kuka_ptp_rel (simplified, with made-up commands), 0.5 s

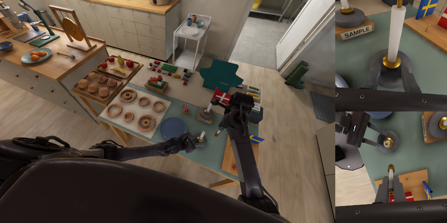R joints 16 4 -21 96 26 -112 100, 495 -143 257, -1 0 -100, 97 -26 0, 8. L joints 17 15 -68 60 6 0 -150, 483 -55 41, 60 -60 -53, -71 -71 0, 40. Torso joints 944. Base. Camera 119 23 844, 54 18 -82, 32 -95 0

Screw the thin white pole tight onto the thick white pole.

R: PTP_REL {A1 2.25, A2 -6.07, A3 -2.56, A4 -4.58, A5 -8.90, A6 2.19, A7 -14.82}
R: GRIP(0.0)
L: PTP_REL {A1 -0.02, A2 0.01, A3 -0.01, A4 0.06, A5 0.04, A6 -0.04, A7 -0.02}
